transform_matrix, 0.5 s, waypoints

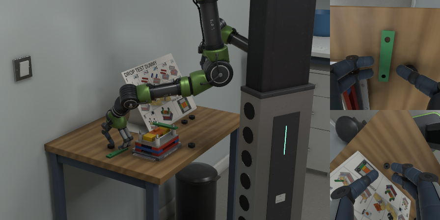R 436 -56 211, 0 1 -100, -99 10 0, 22, tips 0 -20 146, 12 19 146, -12 19 147. L 254 479 28, 0 0 -100, 91 42 0, 34, tips 0 26 130, 12 -25 131, -12 -25 131. Base. Camera -1474 1196 848, 83 -45 -34, -48 -88 0
right matrix: -0.104 -0.995 -0.001 0.436 -0.995 0.104 0.007 -0.056 -0.007 0.002 -1.000 0.211; gripper: 0.022; thumb: 0.000 -0.020 0.146; index: 0.012 0.019 0.146; middle: -0.012 0.019 0.147
left matrix: -0.422 0.907 0.005 0.254 0.907 0.422 -0.001 0.479 -0.003 0.004 -1.000 0.028; gripper: 0.034; thumb: 0.000 0.026 0.130; index: 0.012 -0.025 0.131; middle: -0.012 -0.025 0.131
base: 0.000 0.000 0.000

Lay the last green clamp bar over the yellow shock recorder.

right matrix: -0.104 -0.995 -0.001 0.435 -0.995 0.104 0.007 -0.056 -0.007 0.002 -1.000 0.211; thumb: 0.000 -0.020 0.145; index: 0.012 0.018 0.146; middle: -0.012 0.018 0.147
left matrix: -0.413 0.911 0.007 0.254 0.911 0.413 0.007 0.478 0.004 0.009 -1.000 0.006; gripper: 0.035; thumb: 0.000 0.027 0.130
base: 0.001 0.000 -0.001
